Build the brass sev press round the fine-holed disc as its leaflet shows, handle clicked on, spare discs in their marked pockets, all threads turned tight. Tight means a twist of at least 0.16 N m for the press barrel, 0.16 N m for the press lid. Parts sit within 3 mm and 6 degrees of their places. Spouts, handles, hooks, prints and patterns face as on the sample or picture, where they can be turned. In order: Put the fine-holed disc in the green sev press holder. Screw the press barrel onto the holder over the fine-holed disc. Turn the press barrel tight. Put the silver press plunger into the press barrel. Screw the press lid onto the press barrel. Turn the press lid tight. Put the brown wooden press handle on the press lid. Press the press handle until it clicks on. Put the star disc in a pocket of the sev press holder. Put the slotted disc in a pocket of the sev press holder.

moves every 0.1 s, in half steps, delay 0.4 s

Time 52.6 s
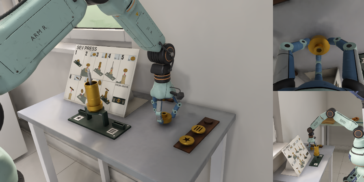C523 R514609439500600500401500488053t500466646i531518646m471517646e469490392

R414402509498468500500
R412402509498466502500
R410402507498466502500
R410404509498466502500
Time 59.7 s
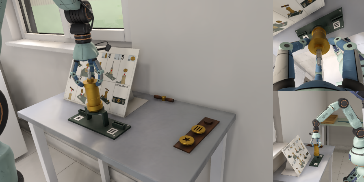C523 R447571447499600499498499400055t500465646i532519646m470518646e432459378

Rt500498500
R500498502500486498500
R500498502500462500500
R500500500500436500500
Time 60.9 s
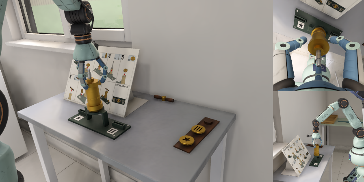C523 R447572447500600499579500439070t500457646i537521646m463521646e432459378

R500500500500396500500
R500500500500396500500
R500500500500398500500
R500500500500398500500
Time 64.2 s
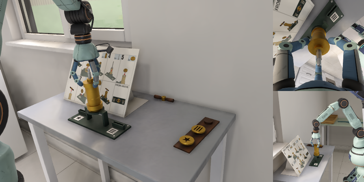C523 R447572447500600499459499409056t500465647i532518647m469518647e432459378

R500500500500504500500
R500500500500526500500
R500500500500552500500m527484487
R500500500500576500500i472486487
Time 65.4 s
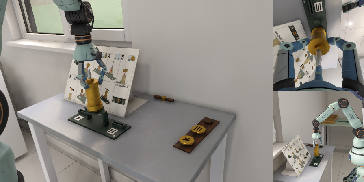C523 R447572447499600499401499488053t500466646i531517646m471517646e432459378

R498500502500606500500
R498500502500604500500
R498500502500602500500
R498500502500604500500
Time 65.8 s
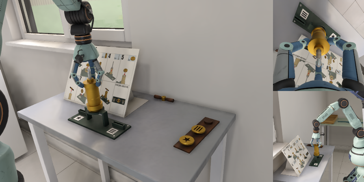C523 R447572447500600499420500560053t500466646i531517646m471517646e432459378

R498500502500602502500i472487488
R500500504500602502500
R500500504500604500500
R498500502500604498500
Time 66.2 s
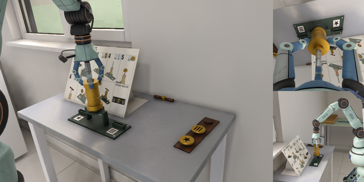C523 R447572447500600499485501599053t500466646i530517646m470517646e432459378

R500500502500604500500
R500500502502604500500
R500500502502604500500
R500500502500604500500
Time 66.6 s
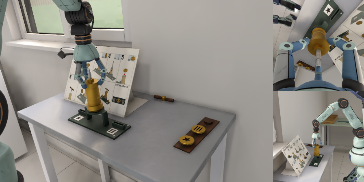C523 R447572447499600498558502581053t500466646i530517646m470517646e432459378

R500500502500604500500
R500500502500604500500
R500500502500604500500
R500500502500604500500
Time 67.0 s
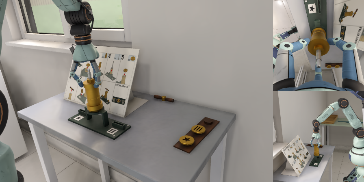C523 R447572447499600499598501518053t500466646i530517646m470517646e432459378

R500500502500604500500
R500500502500604500500
R500500500500602498500
R500500500500586498500
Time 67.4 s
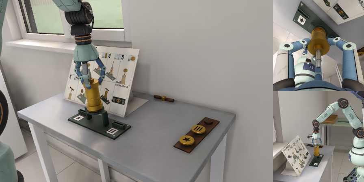C523 R447572447499600499583500444053t500466646i530518646m470517646e432459378

R500500500500566500500
R500500500500538500500
hold
hold
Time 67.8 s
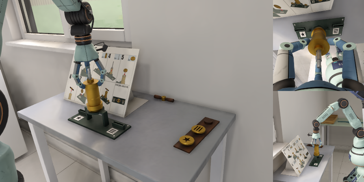C523 R447572447500600499522499402053t500466646i530518646m470517646e432459378

Ri474485488m528485487
Rt500516494i480488492m522489491
Rt500505498i493496498m508496498
Rt500499500i501501500m499500500
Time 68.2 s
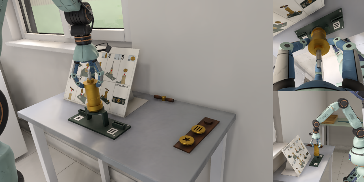C523 R447572447500600499498499400053t500466646i530518646m470517646e432459378

Rt500497500i502502500m497501500
Rt500495500i504502500m496502500
Rt500493500i506503500m494503500
Ri504502500m496503500
hold
R500500500500496500500
R500500500500476500500
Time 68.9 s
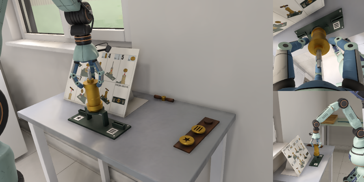C523 R447572447500600499499499400061t500462646i534520646m466519647e432459378

R500500500500454500500
R500500500500430500500
R500500500500414500500
R500500500500406500500
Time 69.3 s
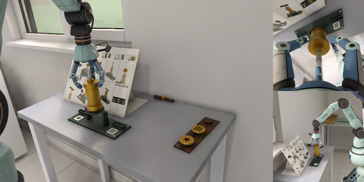C523 R447572447500600499502499400069t500458646i537521646m463521647e432459378

R500500500500406500500
R500500500500406500500
R500500500500408500500
R500500500500422500500
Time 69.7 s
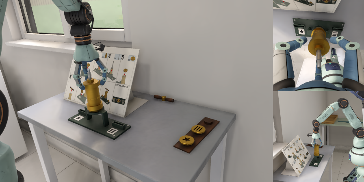C523 R447572447500600499554499416069t500457646i537521646m463521647e432459378

R500500500500440500500
R500500500500464500500
hold
hold
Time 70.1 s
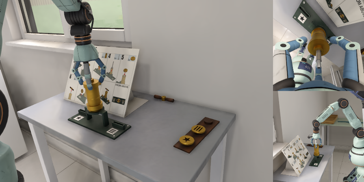C523 R447572447500600499595500469069t500457646i537521646m463521647e432459378

hold
Rt500511500i490494500m510494500
hold
Rt500511500i490494500m510494500
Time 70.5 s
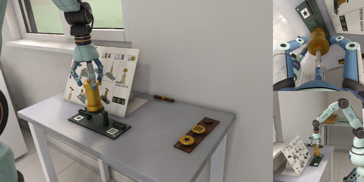C523 R447572447500600499600500490069t500457646i537521646m463521647e432459378

Rt500501500i499500500m502499499
Rt500508497i489494496m512493495
Rt500517494i479488491m522487490
Rt500522492i473484487m529483487
hold
R500498500500508500500
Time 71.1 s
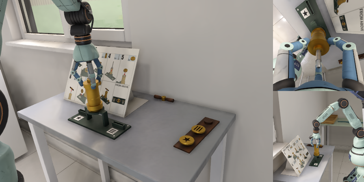C523 R447572447500600499599500490056t500465647i531518647m468519647e432459378

R500498500500522500500t500521492i474486488m527484488
R500498500500536500500
R500498500500548500500
R500498500500554500500
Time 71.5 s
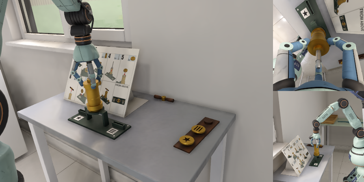C523 R447573447500600499599500489053t500466646i530516646m470518646e432459378

R500498500500556500500
R500498500500558500500
R500498500500558500500i473487488m526482488
R500498500500558500500
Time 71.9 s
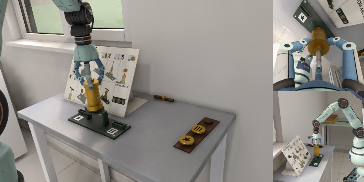C523 R447573447500600499592500461053t500466646i530516646m470518646e432459378

R500498502500556500500
R500500502500558500500
R500498502500560500500i472488488m524480488
R500498500500554500500i470491488m522477488
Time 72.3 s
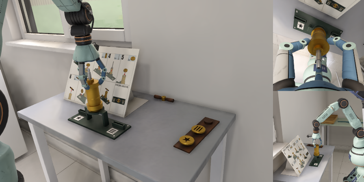C523 R447573447499600499568500426053t500466646i530516646m471519646e432459378

R498500500500544500500i469495488m520472488
R498498500500530500500i468499488m518468487
R498498500498516500500i467501488m518468487
Ri466503488m518468487
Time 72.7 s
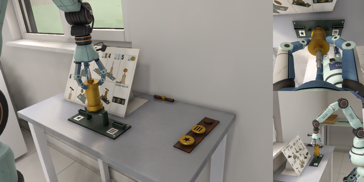C523 R447573447499600499532499405053t500467646i532511646m474525646e432459378

Ri466504488
Ri465505488m518468487
Rt500510497i482498495m510484495
Rt500501500i500499500m501501500
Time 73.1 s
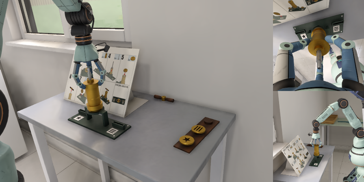C523 R447573448499600498516499401052t500467646i533509646m473523646e432459379

Rt500498500i502499500m499502500
Rt500496500i503501500m497503500
Rt500493500i504506500m493501500
Rt500493500i505508500m493499500
Ri501509500m495497500
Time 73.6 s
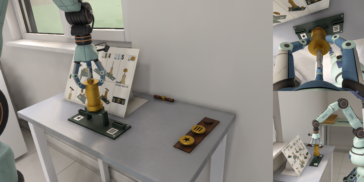C523 R447573448499600498516499401055t500466646i535510646m472524646e432459379

hold
R500492500i498504500m499498500
R500474500
R500450500
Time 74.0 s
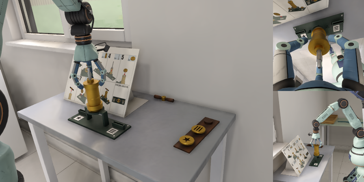C523 R447572448499600498515499401068t500459646i539516646m465524646e432459379

R500430500
R514428499502492500500
R540442494504476500500
R569476491506456497500
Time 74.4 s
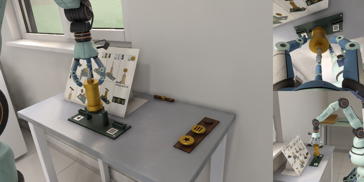C523 R447569448499600498515499401069t500458646i537521646m464522646e431458377

R593516488506436495500
R608544491507426493500
R614552498509426491500
R611554507509428489500
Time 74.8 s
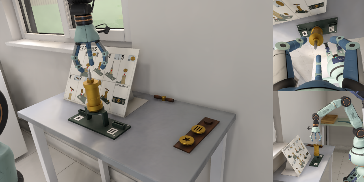C523 R452555447500600501527501404069t500457646i537521646m463522646e431455371

R608556515511430487500
R607560523511432485500
R606562529510434483500
R602562536510434483500
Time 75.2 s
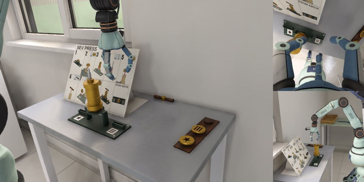C523 R475564446502600508572504430069t500457646i537521646m464522646e438457373

R599560540510434481500
R595562545510434477500
R589564549511432475500
R572562559509430473500
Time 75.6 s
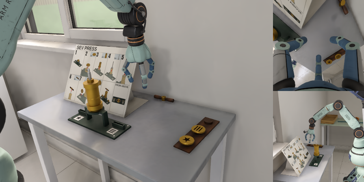C523 R498577451505598517597500474069t500457646i537521646m463522646e450466381

R551558567507428471500
R525552572507430471500
R505542570505438473500
R494530559504450476500
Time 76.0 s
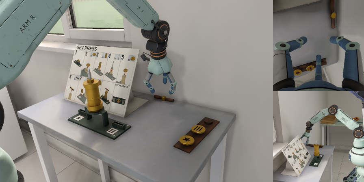C523 R518590461509596527596484523069t500457646i537521646m463522646e463480388

R492520541504466483500
R494510523503482492500
R497506508
R498502502500498498500
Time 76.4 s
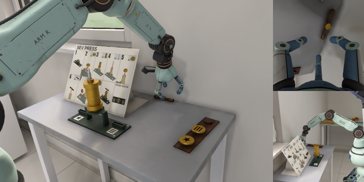C523 R524600476512593536569466564069t500457646i537521646m463522646e469494396

hold
R500498500
R498502504t500511500i490495500m510494500
R497508512498502498500
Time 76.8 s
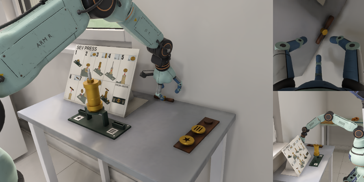C523 R523603480512591539559462571069t500457646i537521646m463522646e469498398

R496512517496502498500t500511500i490495500m510494500
R494512519496500498500t500507500i493496500m506496500
R492514519496500498500t500503500i496497499m505497499
R492512521496500496500t500503500i497498500m503498500
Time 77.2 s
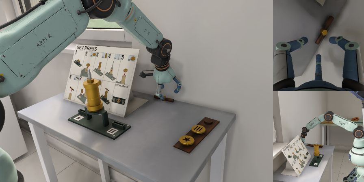C523 R522603481513591538559462571059t500463646i533519646m468519647e469498399

R494512521496502496500m501499500
R494514521496502498500t500504499i494497498m506497498
R494514519496500498500t500502500i498499500m502499500
R494514519496500498500t500503500i496498499m505497499
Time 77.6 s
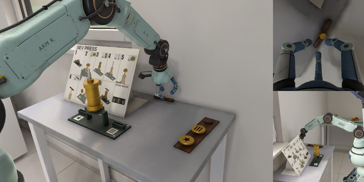C523 R521606485515593535559463572041t500471646i525514646m476514646e468502402

R494514517496502498500t500501501i501500501m499500501
R495516513496502498500t500503499i496498499m504497498
R499514506t500499501i502501501m498501501
R500514504498500498500i501501501
